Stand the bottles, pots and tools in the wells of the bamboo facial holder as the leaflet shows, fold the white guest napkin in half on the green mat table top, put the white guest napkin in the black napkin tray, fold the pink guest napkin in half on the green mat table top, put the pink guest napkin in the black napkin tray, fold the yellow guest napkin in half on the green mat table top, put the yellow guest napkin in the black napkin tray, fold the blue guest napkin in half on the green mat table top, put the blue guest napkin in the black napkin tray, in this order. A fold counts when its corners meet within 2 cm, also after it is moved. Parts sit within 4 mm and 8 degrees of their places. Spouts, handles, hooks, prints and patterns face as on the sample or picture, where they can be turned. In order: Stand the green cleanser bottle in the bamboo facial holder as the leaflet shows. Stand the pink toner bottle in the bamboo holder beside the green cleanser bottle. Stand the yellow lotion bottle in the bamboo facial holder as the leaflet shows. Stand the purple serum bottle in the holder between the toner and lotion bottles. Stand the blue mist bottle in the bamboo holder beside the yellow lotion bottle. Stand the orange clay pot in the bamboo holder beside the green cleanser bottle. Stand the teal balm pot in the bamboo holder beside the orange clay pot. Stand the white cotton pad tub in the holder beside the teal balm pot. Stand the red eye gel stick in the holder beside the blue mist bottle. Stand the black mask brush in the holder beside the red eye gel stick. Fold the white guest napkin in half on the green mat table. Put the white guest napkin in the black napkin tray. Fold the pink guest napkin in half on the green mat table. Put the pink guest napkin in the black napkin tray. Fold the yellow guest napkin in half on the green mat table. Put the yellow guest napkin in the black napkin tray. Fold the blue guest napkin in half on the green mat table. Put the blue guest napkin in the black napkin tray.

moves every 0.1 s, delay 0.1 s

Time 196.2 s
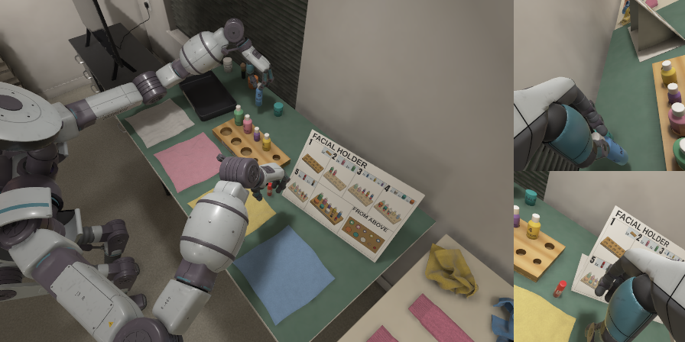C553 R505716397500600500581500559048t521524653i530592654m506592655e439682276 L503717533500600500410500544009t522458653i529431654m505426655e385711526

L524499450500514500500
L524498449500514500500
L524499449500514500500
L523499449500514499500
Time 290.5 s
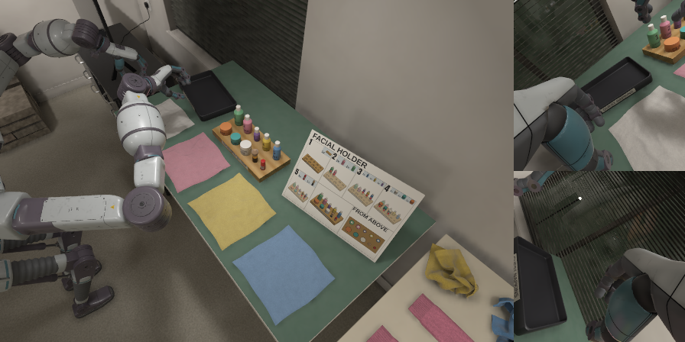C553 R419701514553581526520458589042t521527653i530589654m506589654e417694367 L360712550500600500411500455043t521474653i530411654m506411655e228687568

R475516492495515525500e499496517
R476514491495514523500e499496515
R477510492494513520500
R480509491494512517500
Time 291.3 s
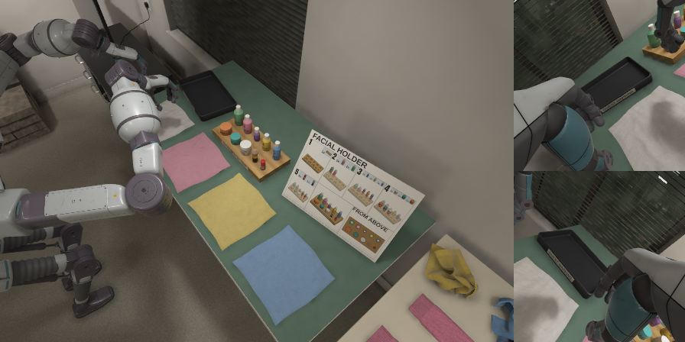C553 R399711506506600504565493576042t521527653i530589654m506589654e416692378 L360712550500600500411500455043t521474653i530411654m506411655e228687568

R491503496497504506500e499499506
R495501498498503504500
R498501499
R499500499
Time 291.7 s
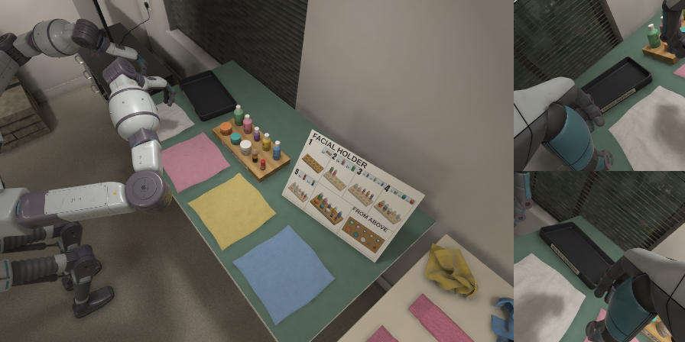C553 R396712505500600501569500573042t521527653i530589654m506589654e416692380 L360712551500600500411500455043t521474653i530411654m506411655e228687568

hold
hold
hold
R499510503 L501510500
R497520506 L502521499
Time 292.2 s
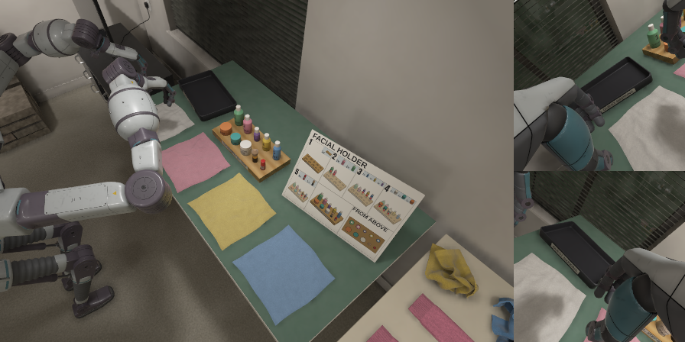C553 R396712505500600500569499573042t521527653i530589654m506589654e416692380 L360712551500600500411500455043t521474653i530411654m506411655e228687568

R495533509500499500500 L503534499501499499500
R494538511500499499500e498518506 L504541499
R493544511500499499500e498520505 L505545499501499499500
R493543511501499499500e497520506 L504545499
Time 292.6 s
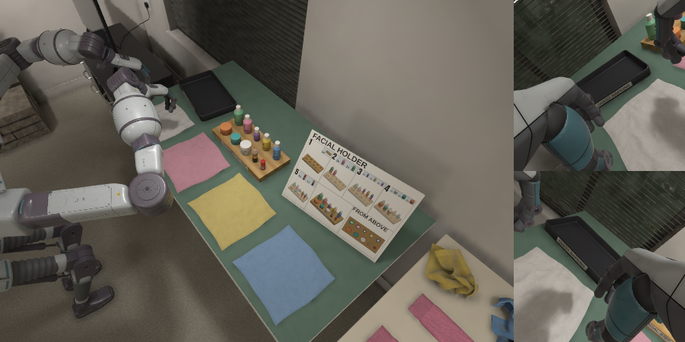C553 R394728509501600500568499574042t521527653i530589654m506589654e415700383 L362728550501600501411501454043t521474653i530411654m506411655e227694568

R495545509e497523503 L503546499
R497543506e497523501 L502545499500499499500
R498541503500499500500e498522497 L502541499
R499537501e498520497 L501537500
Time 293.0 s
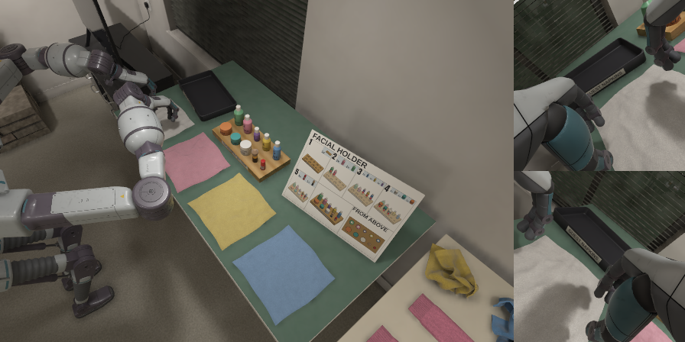C553 R392745512501600501567499574042t521527653i530589654m506589654e414709383 L363747549502600501412502453043t521474653i530411654m506411655e227701567

R500529500e498515497 L500529500
R500522499e498511498 L500521500
R500510500 L500511500
hold
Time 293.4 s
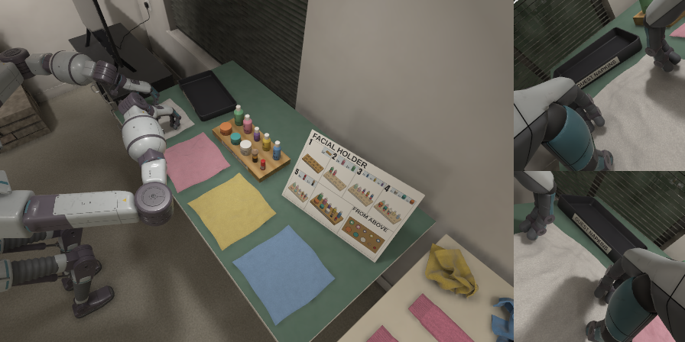C553 R392754512501600501567499574042t521527653i530589654m506589654e414713382 L363755549502600501412502453043t521474653i530411654m506411655e226704567

R500500500
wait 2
R500501500 L500501500
R500503500 L500503500
R500504500 L500504500
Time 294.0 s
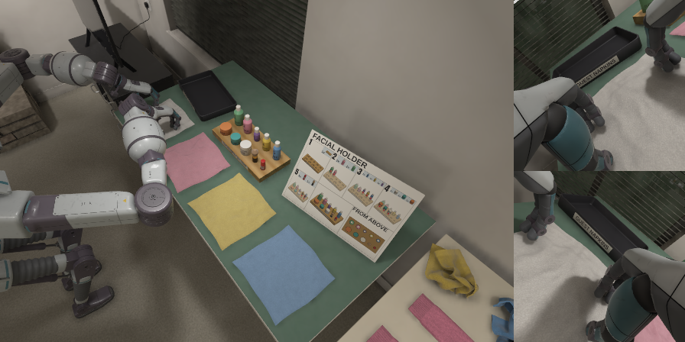C553 R392755512501600501567499574042t521527653i530589654m506589654e413714382 L363756549502600501412502453043t521474653i530411654m506411655e226704567

R500504500 L500504500
R500503500 L500503500
R500503500 L500503500
R501503500 L500503500
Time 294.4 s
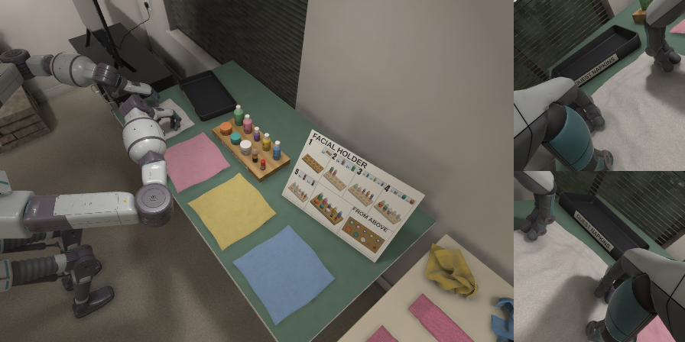C553 R392756512501600501567499574042t521527653i530589654m506589654e413715382 L363758549502600501412502453043t521474653i530411654m506411655e226705567

R500504500 L500504500
R500504500 L500504500
R500504500 L500503501
L500504501
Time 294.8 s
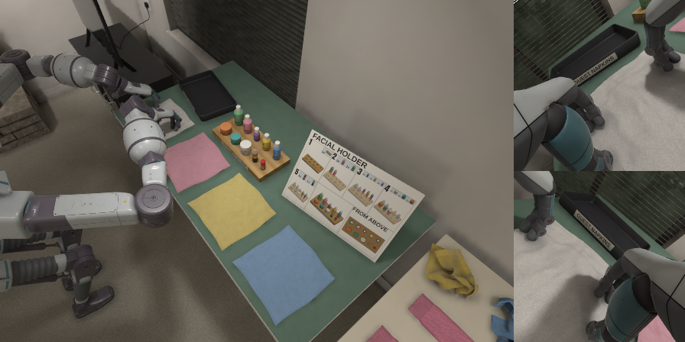C553 R392757512501600501567499574042t521527653i530589654m506589654e413715382 L363759549502600501412502453042t521473653i530411654m506411655e226705567

R500504500
Rt500499500
hold
L500504501501500500500
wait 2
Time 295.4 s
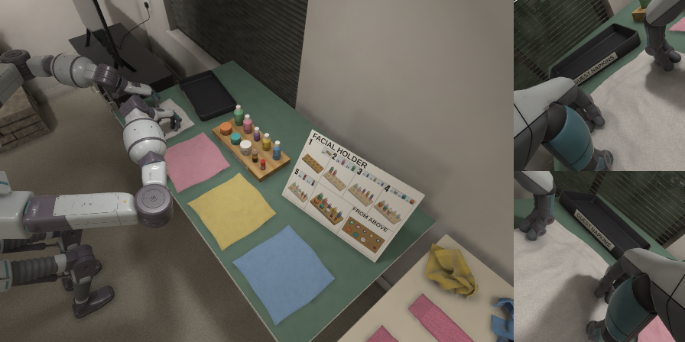C553 R392757512501600501567499574041t521527653i530589654m506589654e413715382 L363759549501600501412502453042t522473653i530411654m506411655e226705567

hold
Rt500498501 L501504501500500500500
R501505500499500500500 L501504501499500501500
R501505501498500501500
L501505501499500501500
R501505501499500501500 L501505501500500501500
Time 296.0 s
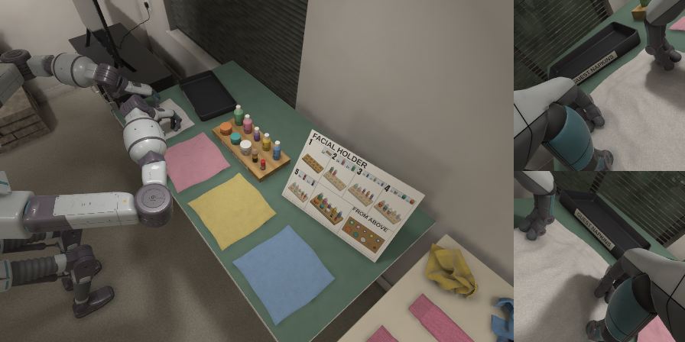C553 R392757512500600499567501574041t522527654i530588654m506589654e413715383 L363759549500600500412500453042t522473653i530411654m506411655e227705567

R500505500499500501500t500498500i500501501 L501504501500500502500
R500505500498500501500i500502501 Lt499499500i499500500
hold
Rt500501500 L500505500
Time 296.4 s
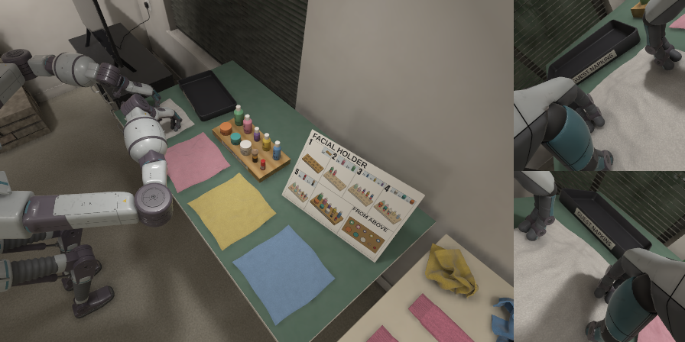C553 R392757512499600499567502574043t521526654i530588654m506589654e413715383 L363759549498600500412498453042t521474653i530411654m506411654e228705567

hold
Li500499501
R501505501499500501500i500502501
Lt501500500
Lm500499500
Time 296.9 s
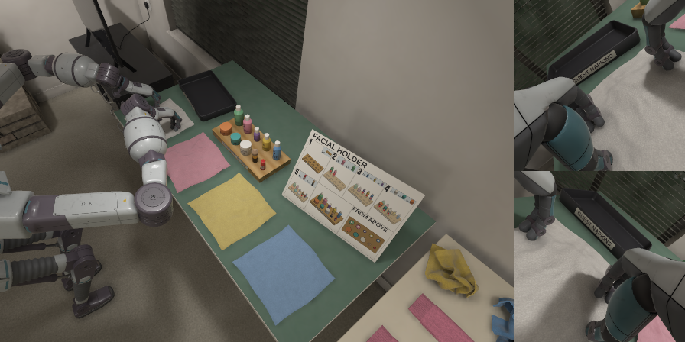C553 R392757512499600499567502574042t521526654i530588655m506589654e413715383 L363759549499600500412499453042t521473653i530411655m506411654e228705567

Ri500503501
R500506500499500500500
R500505500i501504500 L500505501500500500500
R500505500500500500500 Li500498500
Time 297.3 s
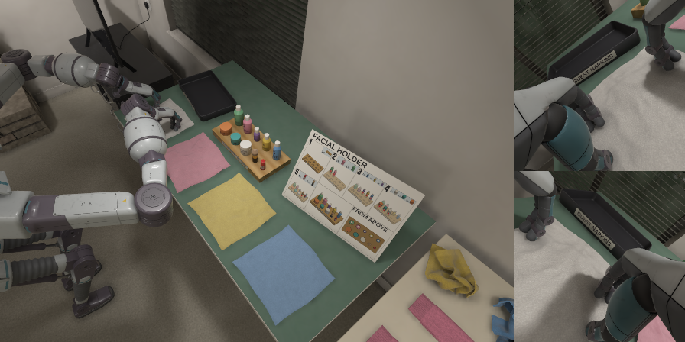C553 R392757512500600499567501574042t521526654i530588655m506589654e413715383 L363759549499600500412499453042t522473653i530412655m506410654e228705567

L500505500500500500500
Ri500504501 Lt499500500
R500505501499500500500
Lt500501500m500501500
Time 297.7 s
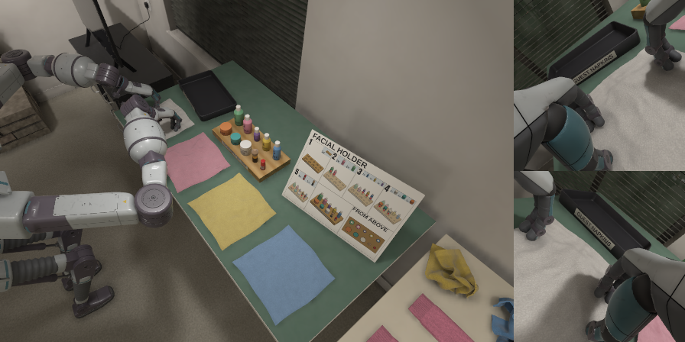C553 R392757512500600500567501574042t521527654i530589654m506589654e413715383 L363759549500600500412500453042t521473653i530411655m506410654e227705567

Rt500500499
R501505501
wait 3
R500505500500500500500t500500501
Ri501505501
hold
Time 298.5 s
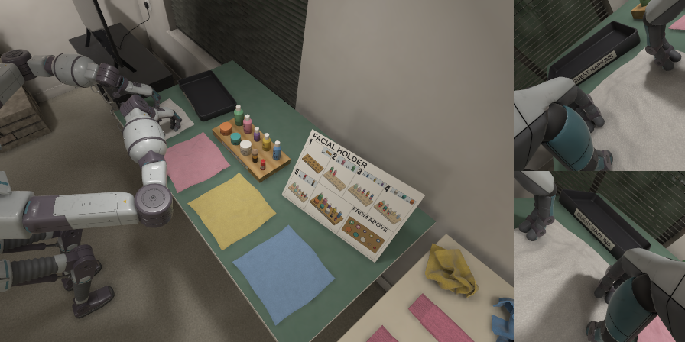C553 R392757512501600500567499574042t521527653i530589655m506589654e413716382 L363759549500600500412500453042t521473653i530411655m506411654e227705567

Lt500501501
hold
Rt500499500 Lt500502501
hold
Rt500502500i500500501m500499500 Lt500498500i500502500m500502500
Rt500505500i500495500m500495500 Lt500494500i500505500m500505500
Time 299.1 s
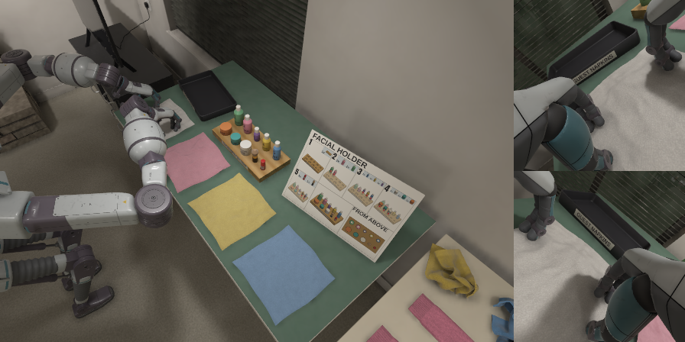C553 R392757512501600500567499574042t522527653i530589655m506589654e413716382 L363759549499600500412499453042t521473654i530410655m506411654e228705567

Ri500494500
Rt500505500i500492499m500495500 L500505501i500506500m500505500
R500505501t500506499m500495500 Lt500493499i500506500m500505500
Ri500492499m500495500 L501504501t500493499i500506500m500505500
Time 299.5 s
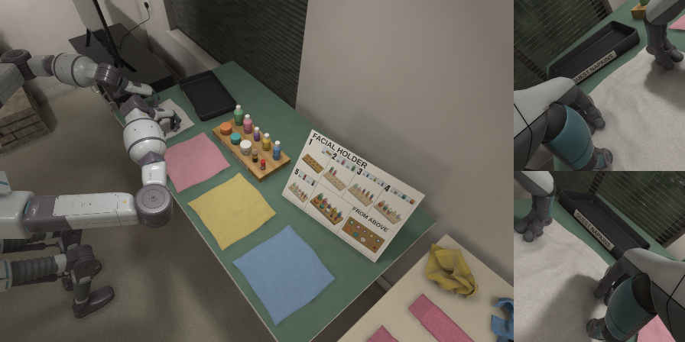C553 R392757512501600500567499574032t521531654i530583655m506583654e413716382 L362759549499600500412499453034t521471654i530416655m506417654e228705567

Rt500506500i500494500m500495500 Li500506500m500505500
Rt500505500m500495500 Lt500495500i500507500m500505500
Rt500505500i500495500m500495500 L500505500t500496500i500507499m500505500
Rt500507499m500495500 Lt500496500i500508499m500505500
